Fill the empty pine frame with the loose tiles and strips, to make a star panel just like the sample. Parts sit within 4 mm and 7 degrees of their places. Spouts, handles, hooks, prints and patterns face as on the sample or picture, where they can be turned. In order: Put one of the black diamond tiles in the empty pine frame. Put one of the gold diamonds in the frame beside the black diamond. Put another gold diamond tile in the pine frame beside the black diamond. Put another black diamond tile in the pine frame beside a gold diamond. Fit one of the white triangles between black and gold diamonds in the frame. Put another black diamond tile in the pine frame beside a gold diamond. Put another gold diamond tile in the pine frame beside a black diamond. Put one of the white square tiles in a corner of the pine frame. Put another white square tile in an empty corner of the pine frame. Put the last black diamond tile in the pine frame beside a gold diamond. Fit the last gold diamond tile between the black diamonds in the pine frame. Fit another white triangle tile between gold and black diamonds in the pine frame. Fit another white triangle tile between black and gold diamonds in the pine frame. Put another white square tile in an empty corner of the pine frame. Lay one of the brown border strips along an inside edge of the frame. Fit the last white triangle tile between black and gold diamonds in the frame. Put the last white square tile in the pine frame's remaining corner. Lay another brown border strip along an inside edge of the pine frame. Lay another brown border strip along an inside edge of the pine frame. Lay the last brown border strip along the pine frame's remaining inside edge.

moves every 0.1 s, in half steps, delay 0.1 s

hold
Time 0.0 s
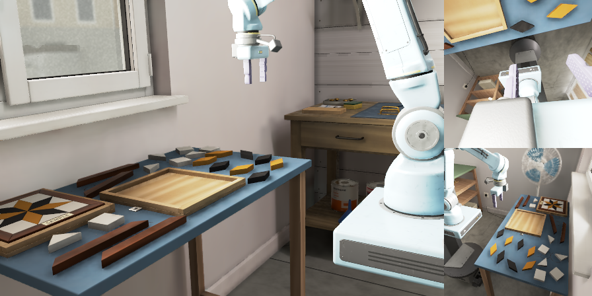C512 R517522555500600500555500583072e579449506

B505500500
B516500500
B522500500
hold
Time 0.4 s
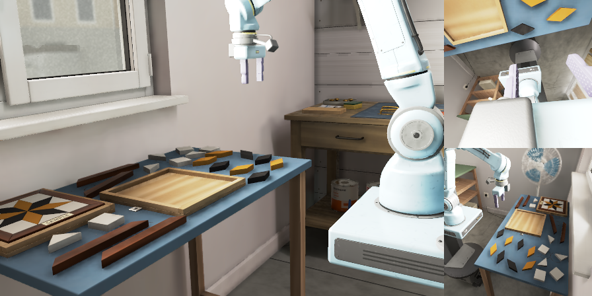C512 R513522558500600500555500583072e574449509

hold
hold
hold
hold
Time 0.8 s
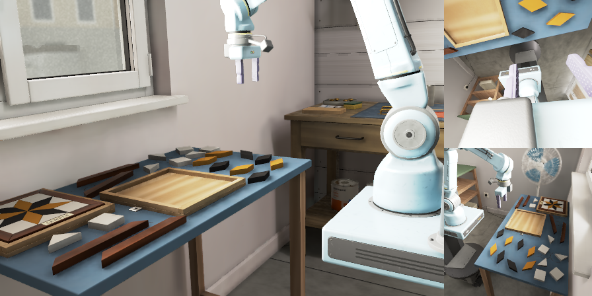C512 R512522558500600500555500583072e574449509

hold
R500512515500502500500
R500526531500504500477
R501544549500506500500
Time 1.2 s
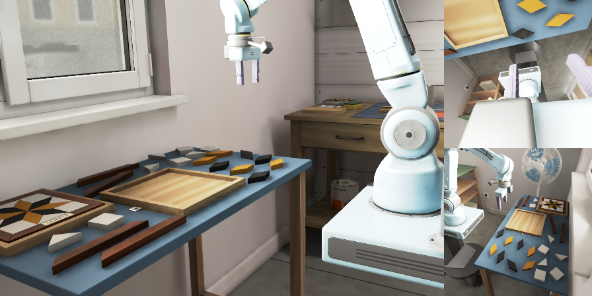C512 R512524561500600500557500582072e572450511

R503556563500506500500
R502564574500508500500
R502566574500508500500
R504566574500506500500
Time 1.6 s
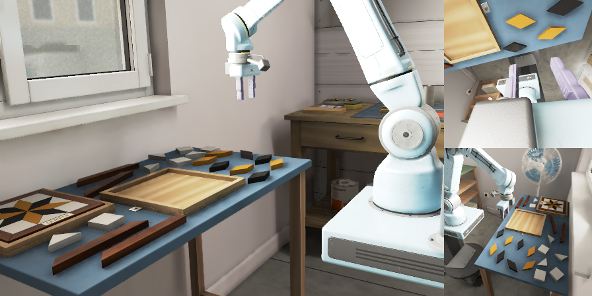C512 R513538576500600500561500579049e563455521

R504566576500506500500
R503566578501508502500
R502566576502508501500
R502566574502508499500
